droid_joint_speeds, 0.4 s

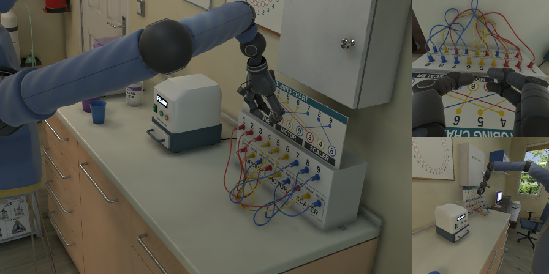R joints 129 43 -119 100 -70 13 46, 860 -288 1195, 32 6 -94, -19 98 0, 24, tips 0 -24 159, 15 22 160, -15 23 160. Torso joints 685. Base. Camera 79 -1747 1909, 33 84 -44, 94 -34 5

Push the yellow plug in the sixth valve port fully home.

[0.03, 0.01, 0.01, 0.02, -0.08, 0.08, 0.00, 0.63, 0.000, -0.044, 0.023, 0.000, 0.046, 0.026, 0.000, 0.039, 0.021, 0.000, 0.000, 0.000, 0.000]
